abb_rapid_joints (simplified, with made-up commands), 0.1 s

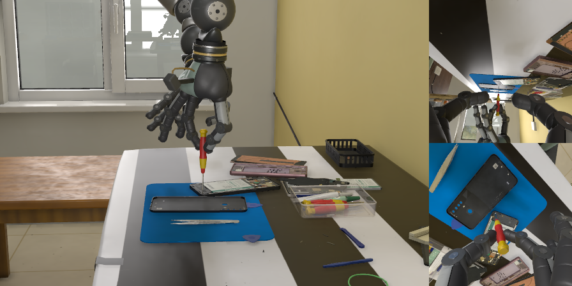R joints 84 6 -108 107 -70 -8 53, 352 44 801, -7 5 -100, -73 68 9, 5, tips 0 -13 144, 23 78 145, 0 10 146, -23 78 145. L joints 73 81 -115 112 -31 24 -64, 348 270 788, 0 -71 -70, 100 0 0, 29, tips 0 24 129, 23 -102 129, 0 -23 131, -23 -103 129. Torso joints 725. Base. Camera 321 -1054 1051, 4 97 -22, 100 -4 0
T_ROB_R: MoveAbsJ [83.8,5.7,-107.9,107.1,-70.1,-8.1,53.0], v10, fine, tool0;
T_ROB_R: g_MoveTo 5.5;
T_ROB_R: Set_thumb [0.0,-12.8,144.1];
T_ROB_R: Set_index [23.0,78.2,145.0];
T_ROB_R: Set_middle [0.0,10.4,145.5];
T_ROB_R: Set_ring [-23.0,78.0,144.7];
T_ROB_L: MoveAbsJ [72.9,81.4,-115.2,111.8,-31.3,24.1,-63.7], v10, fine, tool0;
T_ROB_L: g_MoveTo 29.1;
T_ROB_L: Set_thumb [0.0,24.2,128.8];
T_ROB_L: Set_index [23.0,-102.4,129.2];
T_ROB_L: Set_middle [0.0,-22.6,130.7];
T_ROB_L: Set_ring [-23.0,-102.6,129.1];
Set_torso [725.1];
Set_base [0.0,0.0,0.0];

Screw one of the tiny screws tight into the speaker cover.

T_ROB_R: MoveAbsJ [80.2,8.5,-105.0,109.5,-72.1,-14.1,81.4], v150, fine, tool0;
T_ROB_R: g_MoveTo 0.0;
T_ROB_R: Set_thumb [0.0,6.0,134.7];
T_ROB_R: Set_index [23.0,77.9,145.1];
T_ROB_R: Set_middle [0.0,-17.9,129.3];
T_ROB_R: Set_ring [-23.0,78.3,144.6];
T_ROB_L: Set_thumb [0.0,24.1,128.8];
T_ROB_L: Set_index [23.0,-101.6,130.0];
T_ROB_L: Set_middle [0.0,-22.7,130.7];
T_ROB_L: Set_ring [-23.0,-102.6,129.2];
